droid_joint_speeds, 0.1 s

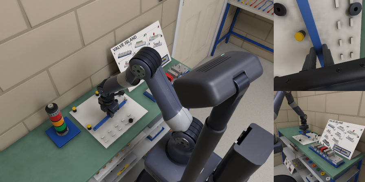R joints -13 42 94 0 44 98, 482 100 857, 0 0 -100, -100 -9 0, 17. Torso joints 498. Base. Camera -132 506 1904, 46 -46 -76, -71 -71 0

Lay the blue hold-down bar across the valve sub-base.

[0.44, -0.41, 0.11, 0.00, 0.29, -0.44, 1.00, -0.001, 0.000, 0.000, 0.00]
